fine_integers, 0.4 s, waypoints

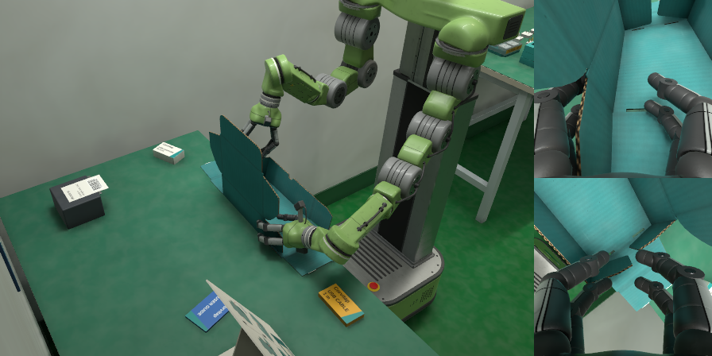R 540 -98 921, 34 4 -94, 80 -54 26, 28, tips 19 -22 146, 18 22 147, -18 22 147, -18 -22 147. L 639 130 838, 15 -91 -39, -97 -5 -24, 55, tips 18 35 147, 18 -36 147, -18 -36 147, -18 35 146. Base. Camera 1250 984 1830, -45 -65 -62, -83 56 1
53982,-9778,92147,26052,14373,4822,2835,1855,-2212,14632,1842,2223,14669,-1842,2195,14678,-1842,-2199,14656,63906,13019,83758,14857,-16472,12293,5518,1842,3537,14686,1842,-3581,14691,-1842,-3598,14683,-1842,3543,14646,0,0,0

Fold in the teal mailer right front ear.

57361,-10151,91747,30309,4206,5005,2824,1850,-2224,14645,1842,2275,14664,-1842,2245,14615,-1842,-2156,14657,63789,12864,81768,14853,-16681,12311,5107,1842,3531,14686,1842,-3215,14586,-1842,-3578,14696,-1842,4355,14874,3,4,-4
